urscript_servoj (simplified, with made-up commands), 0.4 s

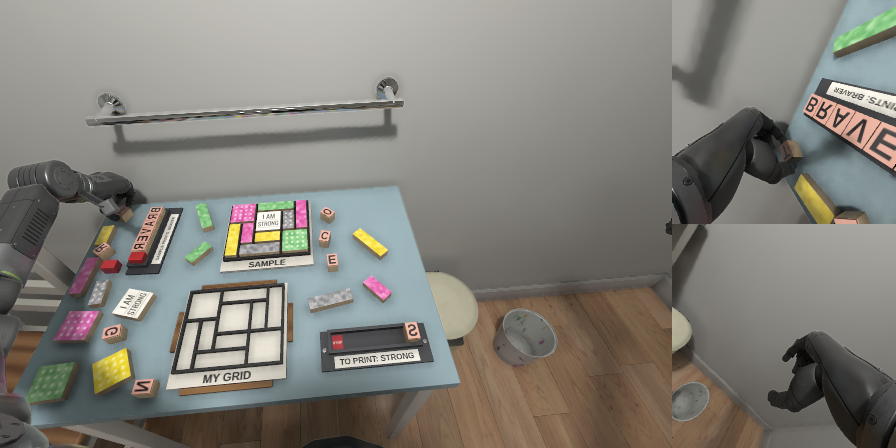R joints 39 51 -14 71 71 -53 -47, 612 -487 115, 36 -15 -92, 83 51 24, 34, tips 15 13 125, 15 80 125, 6 43 74, -10 40 66, -22 39 60. L joints 25 57 0 59 57 -52 -36, 486 682 29, 2 30 -95, -100 5 0, 14, tips 15 -25 124, 15 -64 125, 6 -43 71, -10 -40 62, -21 -39 56. Torso joints 261. Base. Camera 103 22 588, 63 19 -75, 27 -96 -2
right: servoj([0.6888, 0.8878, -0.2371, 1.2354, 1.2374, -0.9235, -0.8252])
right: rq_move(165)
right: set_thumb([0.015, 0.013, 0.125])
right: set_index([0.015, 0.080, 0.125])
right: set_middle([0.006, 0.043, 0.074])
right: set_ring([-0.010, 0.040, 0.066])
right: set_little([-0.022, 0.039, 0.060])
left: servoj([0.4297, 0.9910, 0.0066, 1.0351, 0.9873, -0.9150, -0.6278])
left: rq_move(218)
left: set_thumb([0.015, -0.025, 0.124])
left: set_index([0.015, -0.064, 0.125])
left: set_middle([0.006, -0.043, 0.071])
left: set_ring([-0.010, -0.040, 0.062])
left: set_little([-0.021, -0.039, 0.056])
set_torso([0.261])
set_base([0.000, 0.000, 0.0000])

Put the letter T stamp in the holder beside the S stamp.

right: set_middle([0.006, 0.044, 0.075])
right: set_little([-0.021, 0.039, 0.060])
left: servoj([0.3524, 1.0586, 0.0585, 1.2159, 1.0059, -0.9996, -0.5354])
left: rq_move(255)
left: set_thumb([0.016, -0.041, 0.120])
left: set_index([0.017, -0.048, 0.120])
left: set_middle([0.007, -0.044, 0.067])
left: set_ring([-0.010, -0.040, 0.058])
left: set_little([-0.021, -0.039, 0.053])
